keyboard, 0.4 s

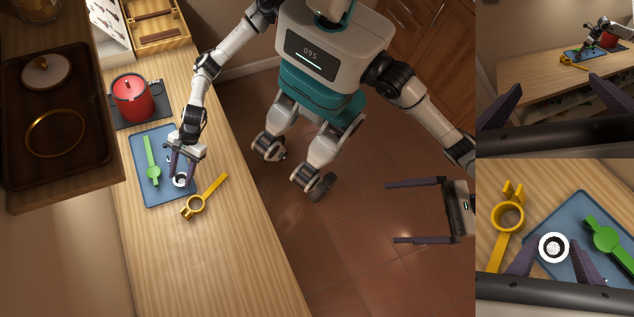R -207 1053 492, -26 87 -42, -85 0 52, 56. L 395 802 279, -94 35 6, 2 -12 99, 128. Base. Camera 1875, 0 88 48, 100 0 0

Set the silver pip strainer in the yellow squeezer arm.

R> d6 r17 s10 q1 x10
